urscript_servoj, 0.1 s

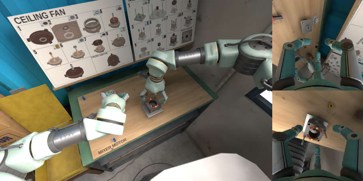R joints 93 9 -111 79 -108 85 -54, 537 -19 124, 0 -2 -100, 12 -99 2, 92, tips 0 -54 147, 47 27 146, -47 27 146. L joints 67 47 -81 134 58 -103 -21, 525 177 195, 74 -6 -67, 51 70 50, 46, tips 0 31 147, 27 -15 146, -27 -15 146. Torso joints 388. Base. Camera 209 150 683, 56 -13 -82, -24 -97 -1
servoj([1.6228, 0.1651, -1.9311, 1.3784, -1.8875, 1.4853, -0.9349]) # right
rq_move(90) # right
set_thumb([0.000, -0.054, 0.147]) # right
set_index([0.047, 0.027, 0.146]) # right
set_middle([-0.047, 0.027, 0.146]) # right
servoj([1.1705, 0.8249, -1.4155, 2.3355, 1.0125, -1.8025, -0.3612]) # left
rq_move(172) # left
set_thumb([0.000, 0.031, 0.147]) # left
set_index([0.027, -0.015, 0.146]) # left
set_middle([-0.027, -0.015, 0.146]) # left
set_torso([0.388])
set_base([0.000, 0.000, 0.0000])

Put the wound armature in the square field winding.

servoj([1.6067, 0.1501, -1.8913, 1.2400, -1.9181, 1.5440, -0.8327]) # right
servoj([1.1679, 0.8245, -1.4163, 2.3345, 1.0085, -1.8009, -0.3618]) # left
rq_move(173) # left
set_torso([0.389])
set_base([0.000, 0.000, 0.0001])
